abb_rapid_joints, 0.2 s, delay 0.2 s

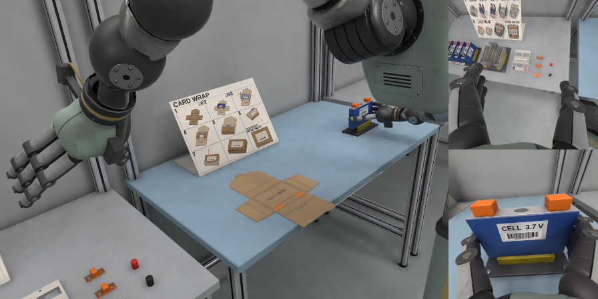R joints -21 19 32 84 -29 15 106, 495 -528 74, 98 0 -19, 0 -100 0, 126, tips 0 -82 141, 23 82 141, 0 81 141, -23 81 142. L joints -21 142 -106 104 76 10 -149, 217 740 421, 65 21 -73, 13 -98 -17, 126, tips 0 76 145, 23 -74 147, 0 -74 147, -23 -74 147. Torso joints 858. Base. Camera -286 848 649, 72 -55 -42, -64 -77 -9
T_ROB_R: MoveAbsJ [-21.1,18.9,32.1,84.4,-29.1,14.8,106.3], vmax, fine, tool0;
T_ROB_R: g_MoveTo 126.1;
T_ROB_R: Set_thumb [0.0,-81.8,140.7];
T_ROB_R: Set_index [23.0,82.3,141.1];
T_ROB_R: Set_middle [0.0,81.4,141.3];
T_ROB_R: Set_ring [-23.0,81.0,141.6];
T_ROB_L: MoveAbsJ [-20.5,141.9,-106.2,103.7,75.8,10.3,-149.1], vmax, fine, tool0;
T_ROB_L: g_MoveTo 126.1;
T_ROB_L: Set_thumb [0.0,75.7,144.9];
T_ROB_L: Set_index [23.0,-74.1,146.5];
T_ROB_L: Set_middle [0.0,-74.1,146.5];
T_ROB_L: Set_ring [-23.0,-74.1,146.5];
Set_torso [858.4];
Set_base [0.0,0.0,0.0];

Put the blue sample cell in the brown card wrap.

T_ROB_R: MoveAbsJ [-22.8,18.7,34.2,90.6,-30.0,11.2,109.2], vmax, fine, tool0;
T_ROB_R: Set_thumb [0.0,-54.5,149.5];
T_ROB_R: Set_index [23.0,66.8,147.3];
T_ROB_R: Set_middle [0.0,66.5,147.0];
T_ROB_R: Set_ring [-23.0,66.6,147.2];
T_ROB_L: MoveAbsJ [-20.5,141.8,-106.1,103.6,75.8,10.2,-149.1], vmax, fine, tool0;
Set_base [-0.1,-0.2,0.0];
